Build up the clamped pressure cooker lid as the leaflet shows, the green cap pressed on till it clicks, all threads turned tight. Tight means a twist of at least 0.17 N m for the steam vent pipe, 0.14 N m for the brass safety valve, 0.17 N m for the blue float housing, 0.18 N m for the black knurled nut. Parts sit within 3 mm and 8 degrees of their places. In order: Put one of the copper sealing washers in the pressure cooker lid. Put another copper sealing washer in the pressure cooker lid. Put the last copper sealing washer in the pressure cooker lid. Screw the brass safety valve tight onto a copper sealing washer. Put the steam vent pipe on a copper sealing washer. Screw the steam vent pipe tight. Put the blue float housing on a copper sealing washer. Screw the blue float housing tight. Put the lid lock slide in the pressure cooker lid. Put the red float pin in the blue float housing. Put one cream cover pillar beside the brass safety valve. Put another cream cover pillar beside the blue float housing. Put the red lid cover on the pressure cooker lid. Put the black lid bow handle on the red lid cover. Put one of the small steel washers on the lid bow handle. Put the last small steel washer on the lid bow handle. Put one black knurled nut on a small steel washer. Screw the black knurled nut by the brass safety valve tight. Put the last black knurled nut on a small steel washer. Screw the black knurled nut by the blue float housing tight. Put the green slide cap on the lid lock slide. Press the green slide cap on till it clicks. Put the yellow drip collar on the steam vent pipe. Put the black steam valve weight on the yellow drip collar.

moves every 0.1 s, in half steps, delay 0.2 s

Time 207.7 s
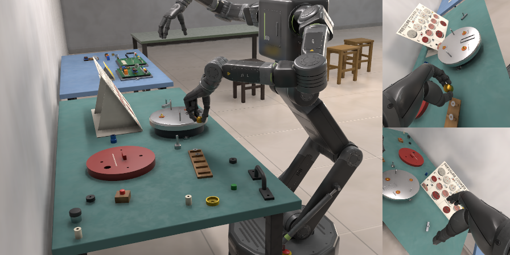C520 R478564740500600500419500441096t515488623i521606624m504606625r487607622l472604602e542546810 L502623614500600500573500432017t515471624i524439626m506438625r490458556l478458551e585574556

L488496616
L484498608
L480504596
L478512576
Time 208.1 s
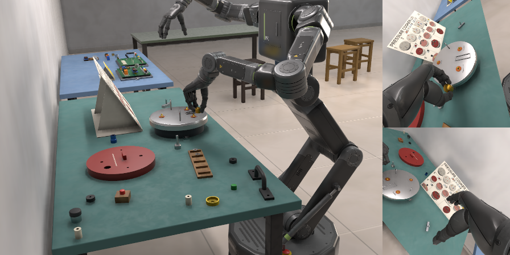C520 R478564740500600500419500441096t515488623i521606624m504606625r487607622l472604602e542546810 L501622638500600500573500432017t515471624i524439626m506438625r490458556l478458551e571580565

L483516552
L491510526
hold
hold
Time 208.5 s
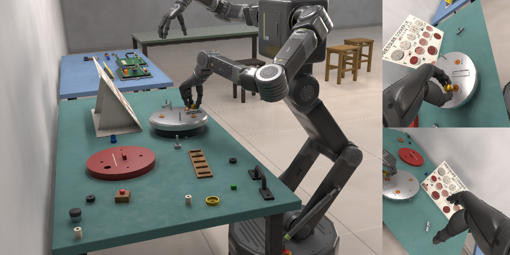C520 R478564740500600500419500441096t515488623i521606624m504606625r487607622l472604602e542547810 L496624655500600500573500432017t515471624i524439626m506438625r490458556l478458551e561585575

hold
L503510500
L502522501
L502526501
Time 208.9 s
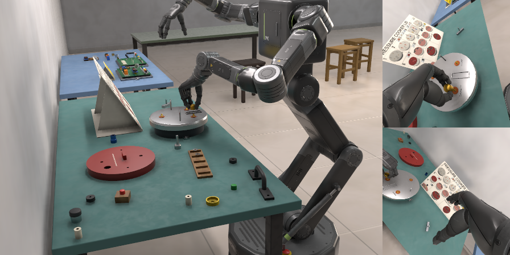C520 R478564740500600500419500441096t515488623i521606624m504606625r487607622l472604602e542547810 L496625656500600500573500432017t515471624i524439626m506438625r490458556l478458551e560586576

L498518499
L501514498
L501510498
L502508497
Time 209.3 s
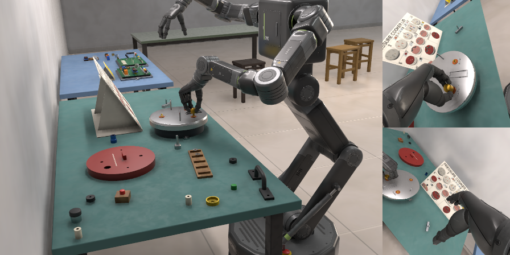C520 R478564740500600500419500441096t515488623i521606624m504606625r487607622l472604602e542547810 L496629656500600500573500432017t515471624i524439626m506438625r490458556l478458551e561588577

L501504498
L501502498
L501500498
hold
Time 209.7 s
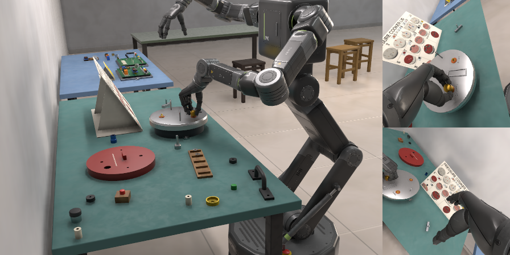C520 R478564740500600500419500441096t515488623i521606624m504606625r487607622l472604602e542547810 L496631656500600500573500432017t515471624i524439626m506438625r490458556l478458551e561589577

hold
L501500498t500487497i499507498r500499499
L501500498500506500500
L501500498500532500500
L501502498500562500500
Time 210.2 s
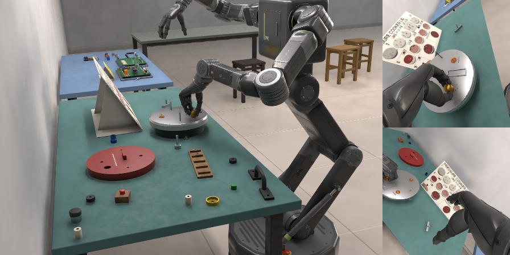C520 R478564740500600500419500441096t515488623i521606624m504606625r487607622l472604602e542547810 L496632656500600500573500432017t515471624i524440625m506439625r490458556l478458551e562589577

L501502498500580500500
L501500498500584500500
L501500498500584500500
L501500498500586500500
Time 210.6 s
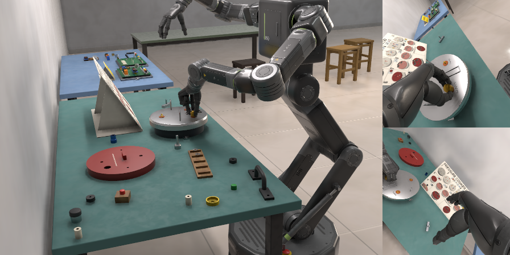C520 R478564740500600500419500441096t515488623i521606624m504606625r487607622l472604602e542546810 L496632656500600500539500408017t515471624i524440625m506439625r490457556l478458551e558585577

L501500498501586498500
L501500498501586498500
L501500498500584500500
L502500497500580500500
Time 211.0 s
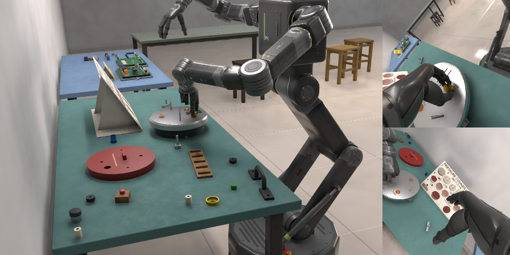C520 R478564740500600500419500441096t515488623i521606624m504606625r487607622l472604602e542547810 L496632656500600500481500402017t515471624i524440625m506439625r490457556l478458551e550582584

L503500500500554500500
hold
hold
hold
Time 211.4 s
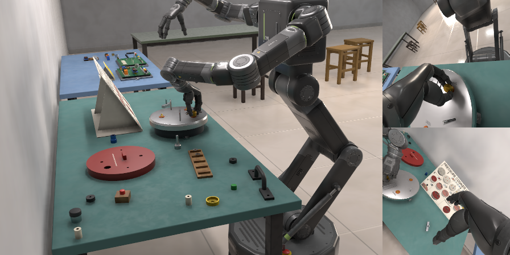C520 R477564740500600500419500441096t515488623i521606624m504606625r487607622l472604602e542547810 L496632656500600501441500419017t515471624i524440625m506439625r490457556l478458551e542579595

hold
L501494498t500493498i499504499m500503499
L500490497t500499500i500500501m500501500
L500490497t500501500i500499500m500499500
L500492497500496500500t500502500i500499499m500499499
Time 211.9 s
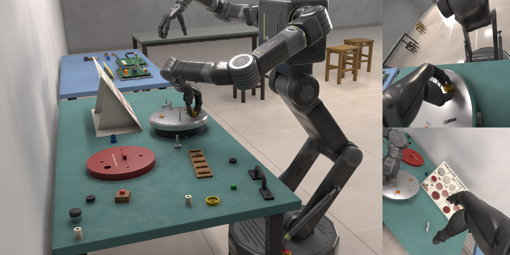C520 R478564740500600500419500441096t515488623i521606624m504606625r487607622l472604602e542547810 L496632656500600500440500420017t515471624i524440626m506438625r490457556l478458551e542579595

L501496498500466500500t500502500i500499499m500498499e516500472
L505498496500438500500t500499500i500502500m500501500
L526500489500448500500t500502500i499499500m500498500
L541500489t500501500m500498500
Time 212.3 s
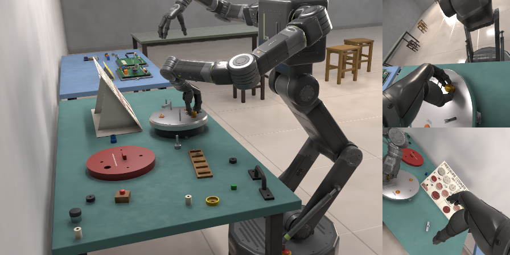C520 R477564740500600500419500441096t515488623i521606624m504606625r487607622l472604602e542546810 L496631656500600500447500415022t515473624i524436626m506436625r490457556l478458551e542579593

L525500506
L494500528i500498500m500499500r500500501l500500501
L461500531i500497500r500501504l501502503
L445498516l501503503
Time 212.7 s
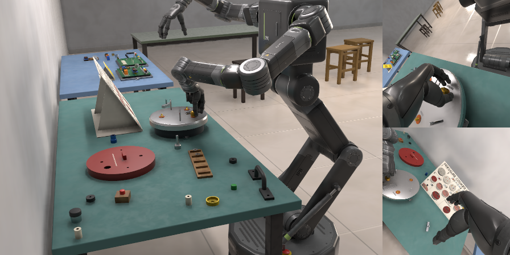C520 R478564740500600500419500441096t515488623i521606624m504606625r487607622l472604602e542546810 L501631655500600500468500405024t515474624i523435626m506434625r490457556l478458551e549581585

L452496491t494495499l501502503
L476496472t495493499r500500502
L511498458t499498500l500500502
L541498463m501500500r500500502
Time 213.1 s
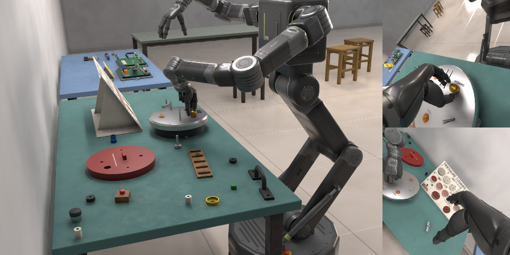C520 R477564740500600500419500441096t515488623i521606624m504606625r487607622l472604602e542546810 L492631658500600500468500405028t516475624i523433626m506433625r490458560l479461554e543580593

L557500481i501504499r500500502l500500502e531504456
L554500501i500508498r500500502e523502470
L529498522i500504499r500500502l501500502
L494498538i500501500m500503499
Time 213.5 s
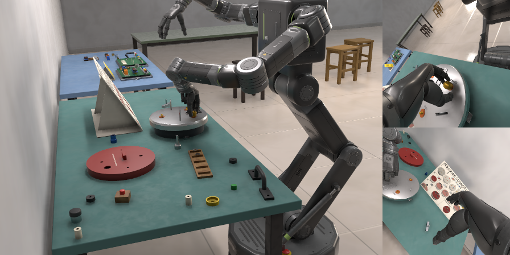C520 R477564740500600500419500441096t515488623i521606624m504606625r487607622l472604602e542546810 L497631653500600500468500405030t514473624i524430626m506428627r490458562l478461557e548581586

L462498534i500499501r500500501
L447498517i500499500r500501501l500500501
L452498494m500499500
L476498472t496494499r500501501
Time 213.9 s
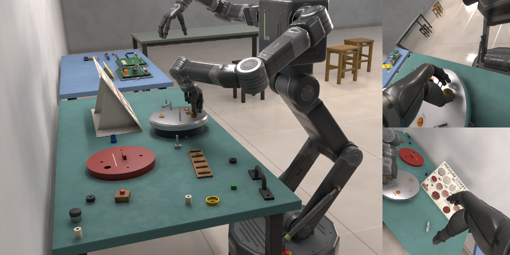C520 R478564740500600500419500441096t515488623i521606624m504606625r487607622l472604602e542546810 L498631658501600500468500405030t520478625i524433625m507433625r490458564l479461558e546581589

L511498458t499498499r500501501
L539498462t501500500
L559500482t501501500
L556500502i500508499m500501500
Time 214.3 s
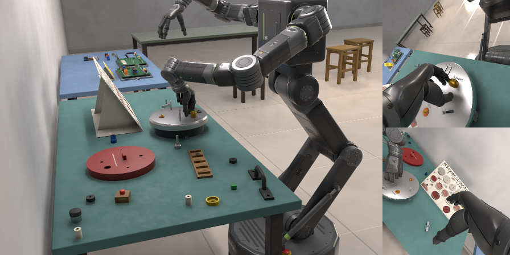C520 R477564740500600500419500441096t515488623i521606624m504606625r487607622l472604602e542546810 L491631655500600501468500405027t514473624i524429626m507432625r490460565l479461559e544580591

L530498523m500506498e502502497
L494498538i500501500m500503499e478494526
L460498533
L445498516i500499500
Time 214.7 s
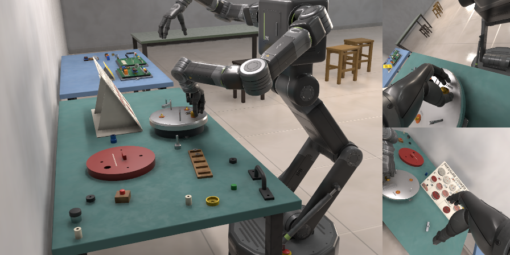C520 R478564740500600500419500441096t515488623i521606624m504606625r487607622l472604602e542547810 L501631655500600500468500405026t515474624i524433625m506432625r490460566l479461559e549581585

L453498492t494495499
L478498473t495494499
L511498458t499498500
L539498462
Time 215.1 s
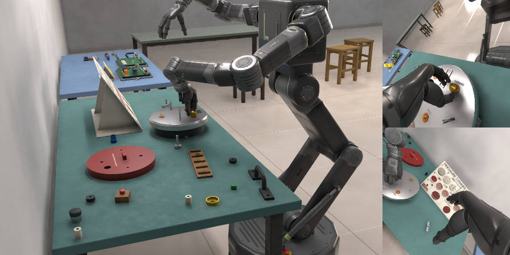C520 R477564740500600500419500441096t515488623i521606624m504606625r487607622l472604602e542546810 L492631658500600500468500405027t516475624i524433625m506433625r490460566l479461559e543580593

L557500481t501501500
L556498502i500508499
L530500523
L495498536i500501500
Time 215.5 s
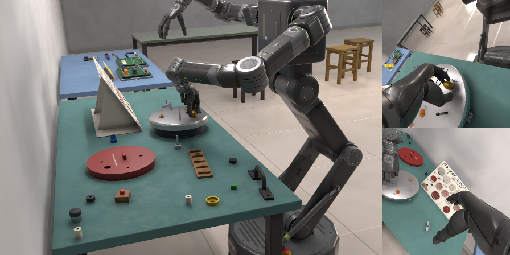C520 R477564740500600500419500441096t515488623i521606624m504606625r487607622l472604602e542546810 L497631653500600500468500405030t514473624i524430626m506428626r490460566l479461559e548581586

L462500534
L445498516
L452496494t494495499
L476496472t496493499
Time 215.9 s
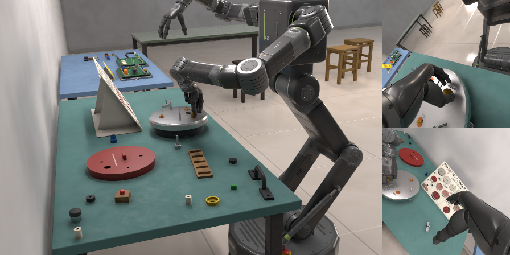C520 R478564740500600500419500441096t515488623i521606624m504606625r487607622l472604602e542546810 L498632658500600500468500405030t520478625i524433625m506433625r490460566l479461559e546581589

L511498458t499498500e516494469
L537498461t501500500e527498455
L536500472
Li499509498
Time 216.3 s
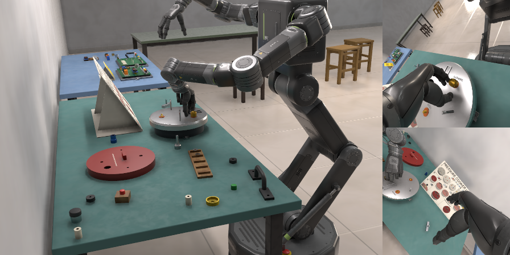C520 R477564740500600500419500441096t515488623i521606624m504606625r487607622l472604602e542546810 L491631655500600501468500405027t514473624i524429626m506433625r490460566l479461559e545580591

Li499509498
L503500490m501508498
Li499508498m501510498
Li498508499m500511498
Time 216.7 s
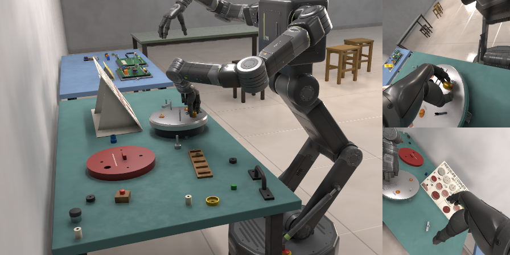C520 R478564740500600500419500441096t515488623i521606624m504606625r487607622l472604602e542547810 L496631653500600501468501405031t515473624i524429626m506426627r490460566l479461559e547580587

L507500490i498508498m500513497
L526500499i498508498m500514496
L537502508m500514496
L520500523i500501500m500513495
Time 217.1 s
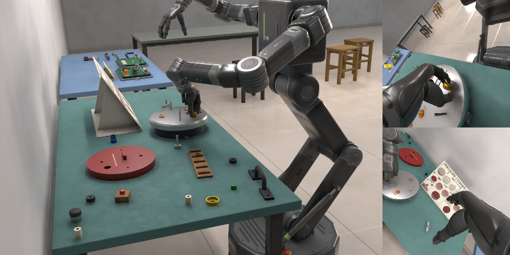C520 R478564740500600500419500441096t515488623i521606624m504606625r487607622l472604602e542547810 L496631653500600501467501405029t515473624i524432626m506426627r490460566l479461559e548580586

L491498536i501496501
L460498533i501495501m500503499
L446498515m500495502
L453496492t494495500i500498501m500492503
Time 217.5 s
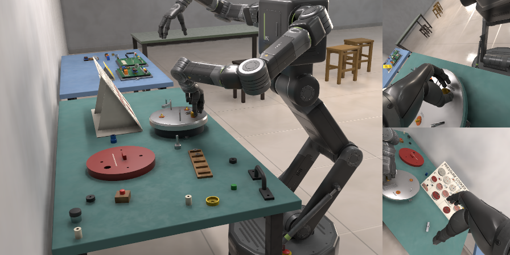C520 R478564739500600500419500441096t515488623i521606624m504606625r487607622l472604602e542547810 L499631657500600500468500405021t516474624i523436624m507441622r490460566l479461559e548581587

L480498470
L514498458t499499500
L542498464
L560500483e533504457
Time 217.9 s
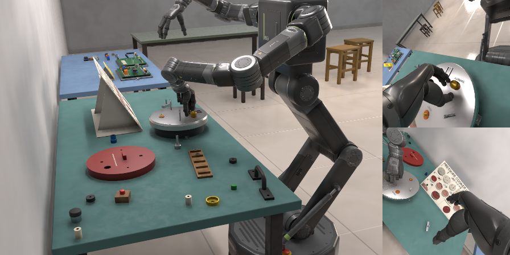C520 R477564740500600500419500441096t515488623i521606624m504606625r487607622l472604602e542546810 L491632657500600500468500405026t515474625i524432626m507434625r490460566l479461559e544580592

L556500502t501500500i500509498e523502470
L526498525i500504499
L491498538i500501500
L457498533i500499500
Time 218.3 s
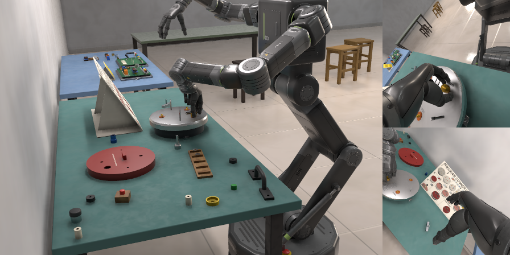C520 R478564740500600500419500441096t515488623i521606624m504606625r487607622l472604602e542546810 L500631653500600500468500405027t515473625i524433625m506431626r490460566l479461559e549581585

L446498515i500499500
L453496492t493495499
L480498470
L514498458
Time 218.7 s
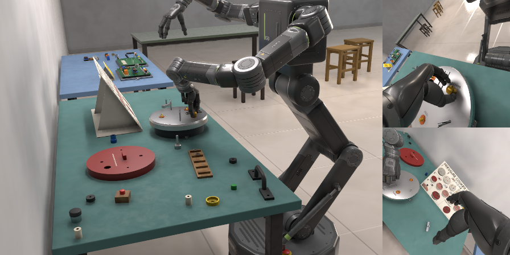C520 R478564740500600500419500441096t515488623i521606624m504606625r487607622l472604602e542546810 L494632658500600500468500405030t518478625i524433625m506433625r490460566l479461559e544580592

L542498464t501500500
L560500483
L555500504i500508499
L525498524
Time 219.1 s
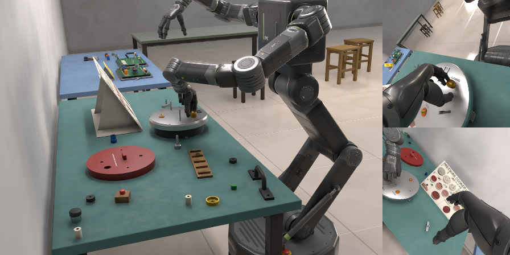C520 R477564740500600500419500441096t515488623i521606624m504606625r487607622l472604602e542547810 L494631654500600500468500405029t514473624i524426626m506432625r490460566l479461559e546580588

L491498538i500501500
L459498531i500499500e465488543
L446498515
L454498491t493495499
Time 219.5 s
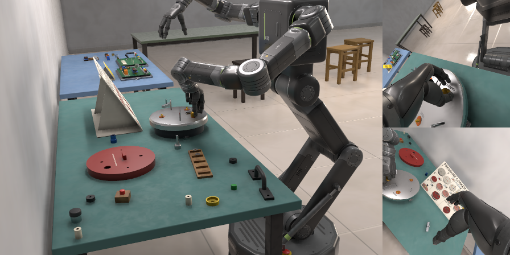C520 R478564740500600500419500441096t515488623i521606624m504606625r487607622l472604602e542547810 L499632657500600500468500405026t516474625i524434625m506433625r490460566l479461559e548582587

L480498470t495494499
L514498458t499499499
L542498464t501500500
L559500482i500505499
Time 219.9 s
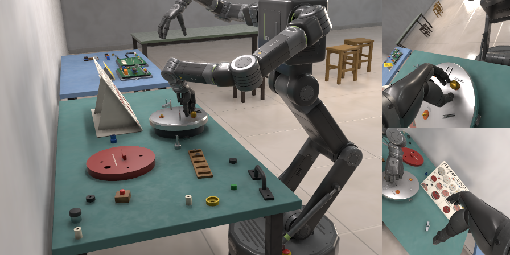C520 R477564740500600500419500441096t515488623i521606624m504606625r487607622l472604602e542546810 L491632656501600500468500405026t514474624i524433625m506433625r490460566l479461559e544580592

L555498504i500509499m500501500
L526500525i500504500
L491500538i500500501m500503499
L459500531i500499500m500501500
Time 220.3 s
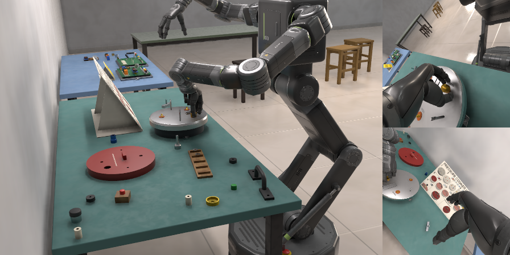C520 R478564740500600500419500441096t515488623i521606624m504606625r487607622l472604602e542546810 L500632653500600500468500405027t515474624i524433625m506431626r490460566l479461559e549581585

L446498515
L454496491t494495499m500499500
L480496470t497495499e495486496
L514498458
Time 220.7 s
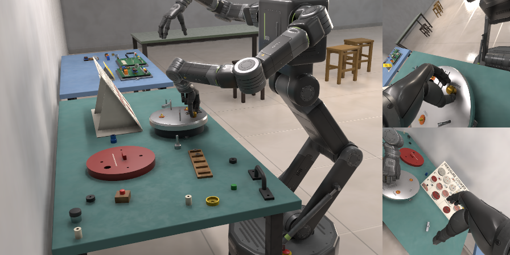C520 R478564740500600500419500441096t515488623i521606624m504606625r487607622l472604602e542546810 L494632658500600500468500405030t517478625i524433625m506433625r490460566l479461559e545581592

L538498463t501500500
L535500474
Li500509498
Li499508498m501507499
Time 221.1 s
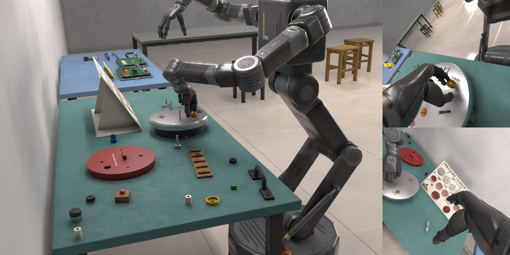C520 R477564740500600500419500441096t515488623i521606624m504606625r487607622l472604602e542546810 L494632654500600500468500405030t514473624i524426626m506432625r490460566l479461559e546580588

Li499508498m501509498
Li498508499m501510498
L516498495i498509499m500511497
L538498503i498509498m500512496
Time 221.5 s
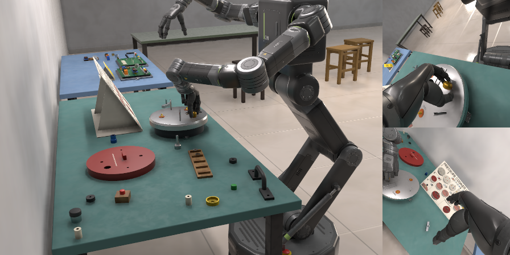C520 R478564740500600500419500441096t515488623i521606624m504606625r487607622l472604602e542546810 L496632653500600501468501405031t515474624i525429626m506426627r490460566l479461559e547580587

L534500515i499508498m500512496
L509500532i500499500m500511497
L474498538i501495501
L449498527m500497501
